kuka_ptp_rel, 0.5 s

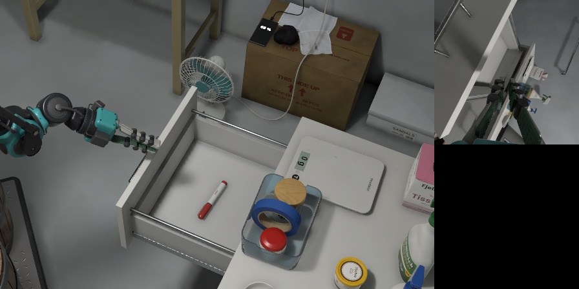R joints -113 25 154 -52 51 151, 117 592 252, 33 81 -48, 12 47 88, 10. Camera 1118 323 1659, -54 24 -80, 35 93 4

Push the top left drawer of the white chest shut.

PTP_REL {A1 -11.57, A2 14.92, A3 2.37, A4 -6.91, A5 22.71, A6 7.07}
GRIP(0.0)
